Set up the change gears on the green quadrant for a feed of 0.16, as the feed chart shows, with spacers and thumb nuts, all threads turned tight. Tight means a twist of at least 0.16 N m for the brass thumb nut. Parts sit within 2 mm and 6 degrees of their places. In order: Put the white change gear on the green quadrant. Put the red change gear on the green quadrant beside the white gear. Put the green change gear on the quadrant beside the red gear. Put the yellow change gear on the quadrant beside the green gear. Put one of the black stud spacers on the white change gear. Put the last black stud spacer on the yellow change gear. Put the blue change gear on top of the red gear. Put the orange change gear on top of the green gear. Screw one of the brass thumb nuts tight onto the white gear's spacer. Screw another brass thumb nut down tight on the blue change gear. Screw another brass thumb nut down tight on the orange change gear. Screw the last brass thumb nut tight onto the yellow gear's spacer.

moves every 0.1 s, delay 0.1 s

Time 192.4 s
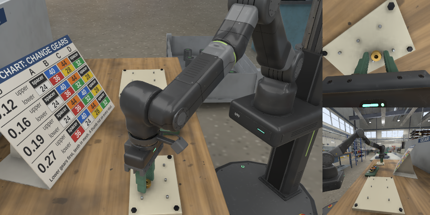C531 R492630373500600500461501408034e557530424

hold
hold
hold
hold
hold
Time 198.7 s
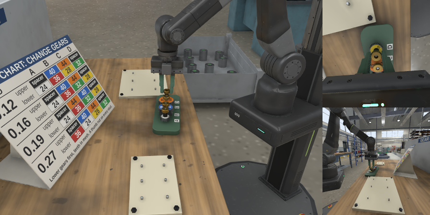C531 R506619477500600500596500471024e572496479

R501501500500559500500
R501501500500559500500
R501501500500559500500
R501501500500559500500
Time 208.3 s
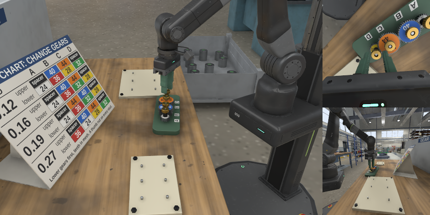C531 R506618477500600500467500406030e573495479

R501499500500444500500
R501500500500444500500
R501500500500445500500
R500500500500445500500
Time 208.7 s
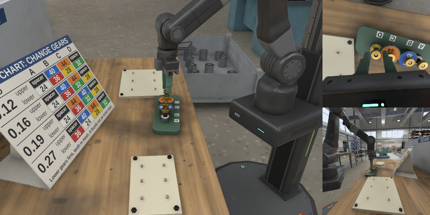C531 R506618477500600500549500413030e573495479

R500499500500445500500
R501499500500445500500
R501500500500445500500
R501501500500444500500
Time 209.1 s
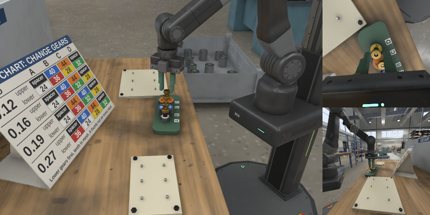C531 R506618477500600500598500478030e573495479

R501503500500444500500
R501504500500445500500
R501504500500445500500
R501503500500448501487
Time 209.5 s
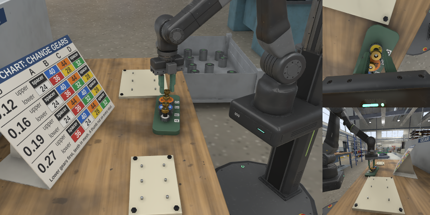C531 R506620477501600500581499559030e572496479

R501501500500468501500
R501500500500489500500
hold
hold
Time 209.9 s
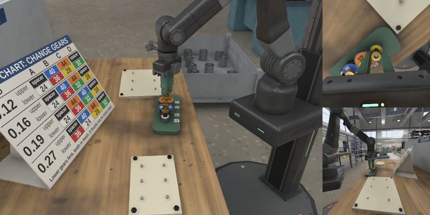C531 R506620477500600500560500580024e572496479

hold
R500500501500500500492
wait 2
R500500500500524500500
R500500500500547500500
R501500501500555500500
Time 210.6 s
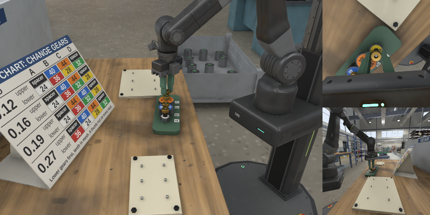C531 R506620477500600500584500554024e572496479

R501500501500555500500
R501500501500555500500
R501500501500556500500
R501500501500556500500
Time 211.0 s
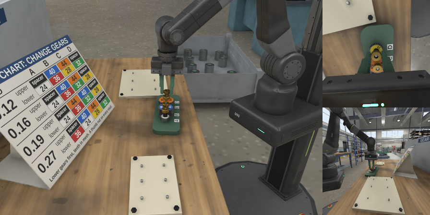C531 R506620477500600500596500473024e572496479

R501500501500555500500
R502500501500555500500
R502500501500556500500
R502500501500556499500
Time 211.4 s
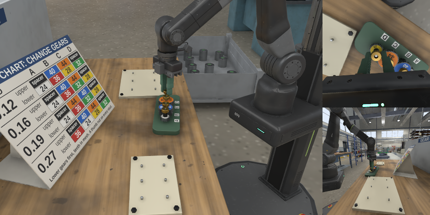C531 R506620477500600500543500410024e572496479

R502500500500555499500
R502500500500555500500
R502500500500555500500
R502500500500556500500
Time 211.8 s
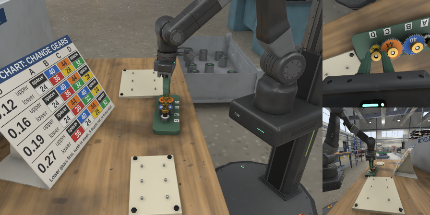C531 R506620477500600500462500408024e571496479

R502500500500556500500
R502500500500555500500
R502500499500555500500
R502500499500556500500
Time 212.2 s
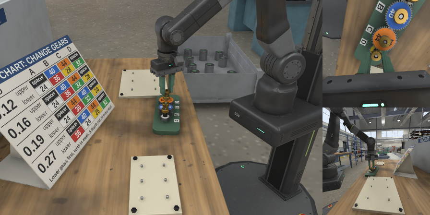C531 R506620477500600500409500458024e571496479

R501500499500556500500
R501500499500555500500
R501500499500555500500
R501500499500555501500
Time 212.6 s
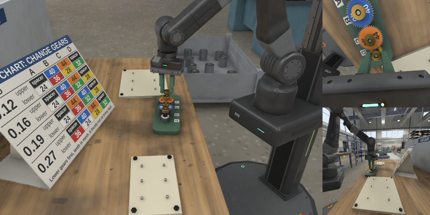C531 R506620477500600500413500550024e571496479

R501500499500552501510
R501500499500532500506
R500500499500511500500
hold
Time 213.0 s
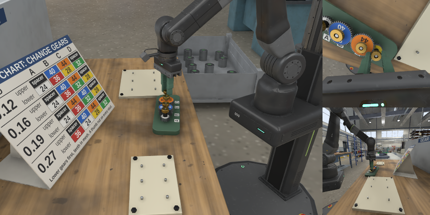C531 R506620477500600500448500585024e571496479

hold
hold
R501499501500496500500
R501497501500476500500
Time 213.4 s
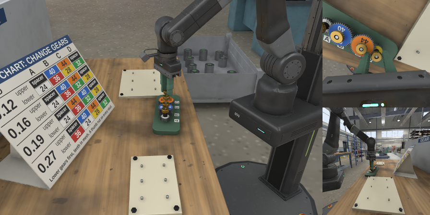C531 R506620477500600500446500584030e571496479

R501494500500456500500
R501493500500447500500
R501494500500445500500
R501496500499444500500
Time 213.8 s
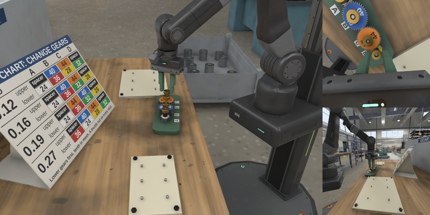C531 R506618477500600501403500525030e573495479

R501498500499444500500
R501499500500445500500
R501500500500445500500
R501500500500444500500
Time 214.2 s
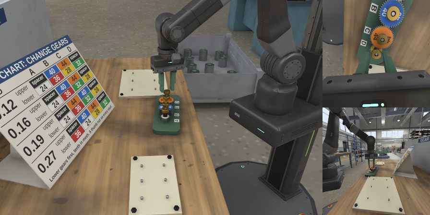C531 R506618477500600500417500444030e573495479

R500500500500444500500
R501499500500445500500
R501499500500445500500
R501499500500445500500
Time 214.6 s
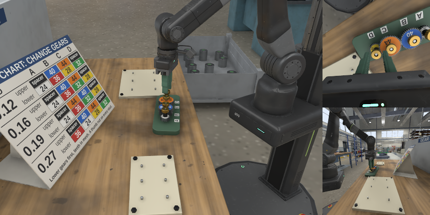C531 R506618477500600500488500401030e573495479

R501500500500445500500
R501500500500445500500
R501500500500444500500
R500499500500444500500
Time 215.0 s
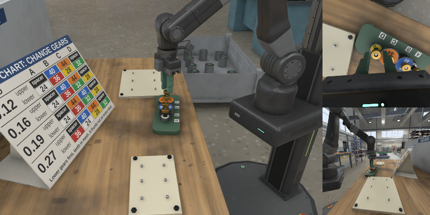C531 R506618477500600500558500418030e573495479

R501499500500445500500
R501500500500445501500
R501501500500445501500
R501503500500445500500
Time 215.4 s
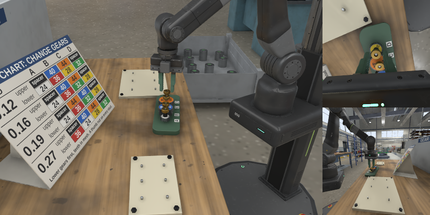C531 R506618477500600500600500500030e573495479

R501505500500444500500
R500505500500444500500
R500503500500449500487
R501501500500468500500
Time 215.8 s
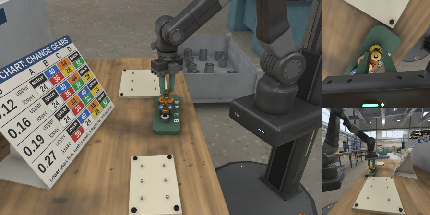C531 R506620477500600500568500573030e571496479

R501500500
hold
hold
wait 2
R501500500500500501490
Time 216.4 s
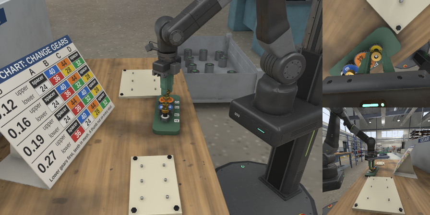C531 R506620477501600500561500579024e571496479

hold
hold
R501500500500523500500
R501500500500547500500
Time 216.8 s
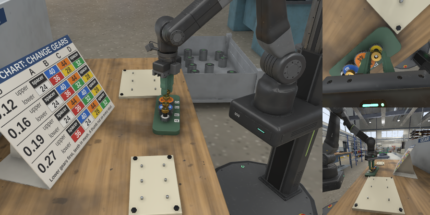C531 R506620477500600500571500570024e571496479

R501500500500555500500
R501500500500555500500
R501500500500555500500
R501500500500556500500
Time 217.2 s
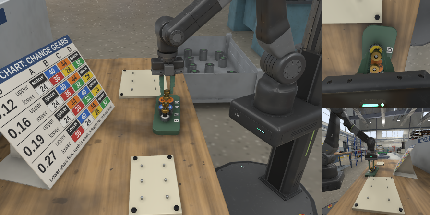C531 R506620477500600500600500494024e571496479

R501500500500556500500
R501500500500555500500
R501500500500555500500
R501500500500556500500
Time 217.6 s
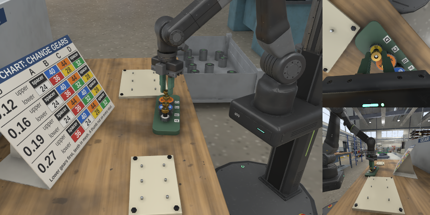C531 R506620477500600500561500421024e571496479

R501500500500556500500
R502500500500555500500
R502500500500555500500
R502500500500555500500
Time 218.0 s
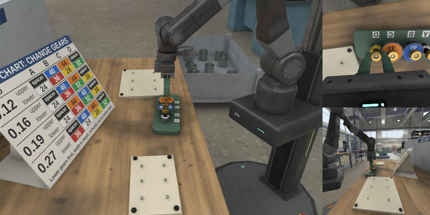C531 R506620477500600500481500402024e571496479

R502500500500555500500
R502500500500556500500
R501500500500556500500
R501500500500555500500
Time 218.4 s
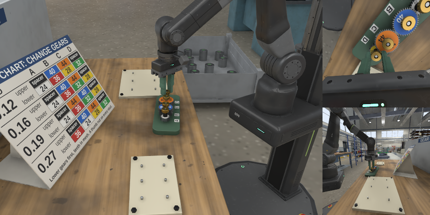C531 R506620477500600500414500449024e571496479

R501500500500555500500
R501500500500555500500
R501500499500555500500
R501500499500556500500
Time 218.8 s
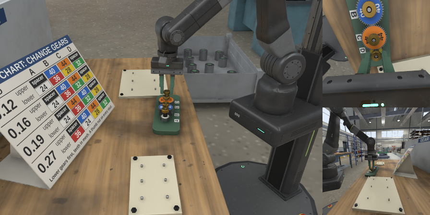C531 R506620477500600500405500530024e571496479

R501500499500556500500
R501500500500552500510
R501500500500532500505
hold
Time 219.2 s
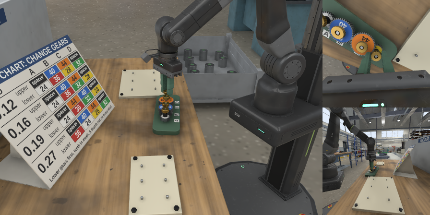C531 R506621477500600500446500584024e571496479

hold
R501500500500500500500
hold
R501499500500496500500
R500496500500476500500
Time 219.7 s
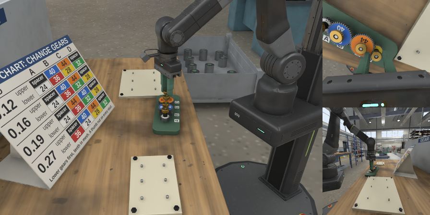C531 R506621477500600500447500585029e571496479

R500494500500456500500
R501493500500447500500
R501493500500445500500
R501495500500444500500
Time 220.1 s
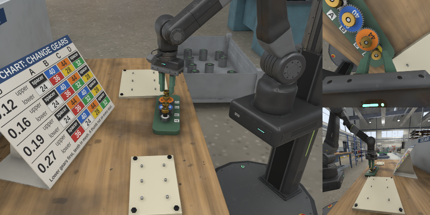C531 R506618477500600500406500535029e573495479

R501498500500444500500
R501500500500445500500
R500500500500445500500
R500500500500445499500
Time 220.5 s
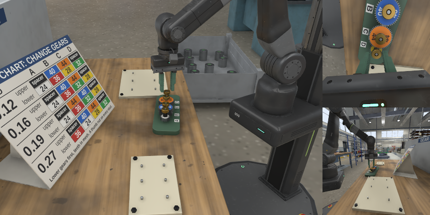C531 R506618477500600500412500453029e573495479

R501499500500445499500
R501499500500444500500
R501499500500444500500
R501500500500445500500
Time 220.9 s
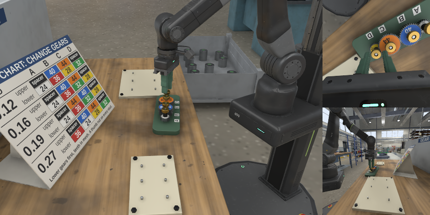C531 R506618477500600500478500403029e573495479

R501500500500445500500
R501500500500445500500
R501499500500445500500
R501499500500444500500
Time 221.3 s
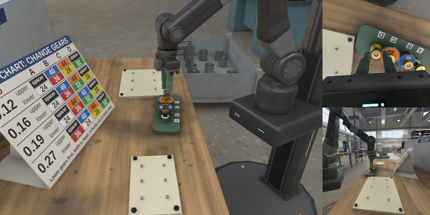C531 R506618477500600500558500418029e573495479

R501499500500444500500
R501500500500445500500
R501501500500445500500
R501504500500445500500
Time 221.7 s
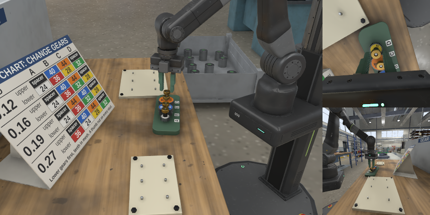C531 R506618477500600500599500489029e573495479

R501505500500445500500
R500505500500445500500
R500504500500448500484
R501502500500468501500
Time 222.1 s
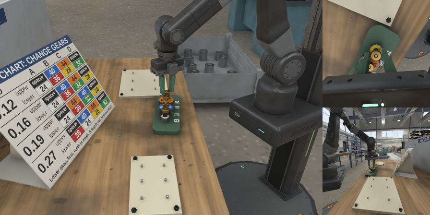C531 R506620477501600500575499566029e571496479

R501500500500489501500
hold
hold
hold
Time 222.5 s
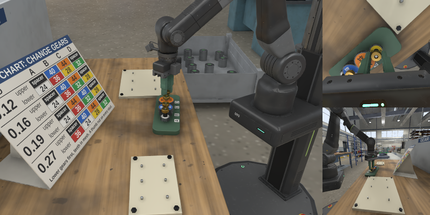C531 R506621477500600500561500579024e571496479

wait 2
R501500500500523500500
R501500500500546500500
R501500500500553500500
R501500500500553500500
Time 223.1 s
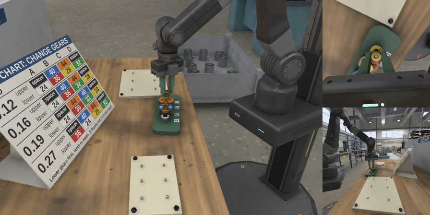C531 R506621477500600500593500536024e571496478

R501500500500554500500
R501500501500554500500
R501500501500554500500
R501500501500554500500
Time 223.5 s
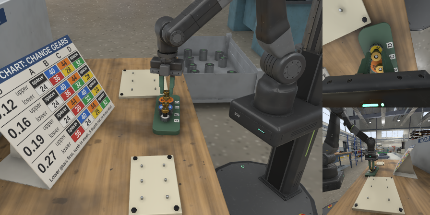C531 R506621477500600500594500466024e571496478

R501500500500554500500
R501500500500554500500
R502500500500554500500
R502500500500554500500
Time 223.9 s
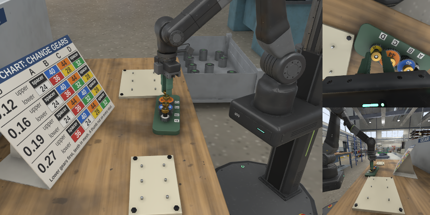C531 R506621477500600500529500404024e571496479

R502500500500554500500
R502500500500554500500
R502500500500554500500
R502500500500554500500
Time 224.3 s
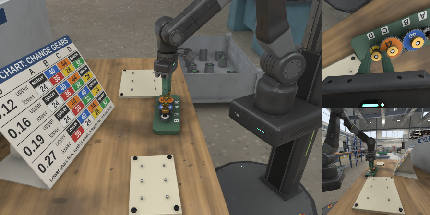C531 R506621477500600500450500414024e571496479

R502500500500554500500
R501500500500554500500
R501500500500553500500
R501500500501553500500
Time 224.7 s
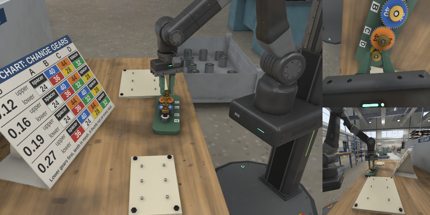C531 R506621477500600500403500478024e571496479

R501500499501554500500
R501500499500552500500
R501500500499540500500
R501500500500527500500
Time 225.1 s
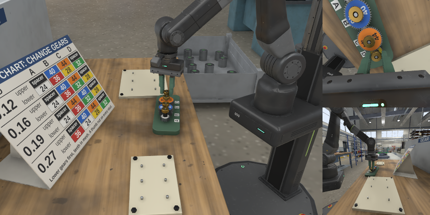C531 R506621477500600500412500547024e571496479

R501499500500521500500
R501499500500519500500
R501499500500518500500
R501499500500518500500
